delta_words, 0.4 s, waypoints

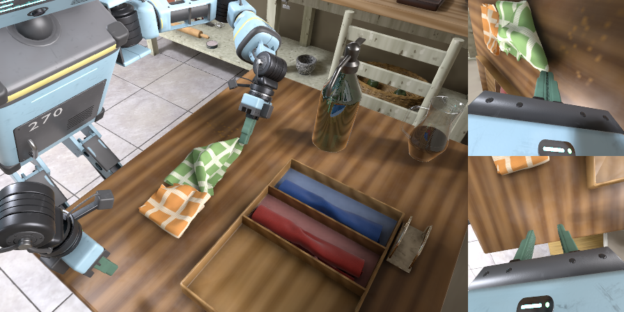R -249 585 315, 15 97 21, 81 0 -59, 45. L 25 656 720, -34 77 -54, 41 64 66, 2. Base. Camera 1446, 0 71 71, 100 0 0

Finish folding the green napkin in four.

R right 0 L right 4 down 11 away 4 tipnear 1 tipleft 1 close 2 B500500500
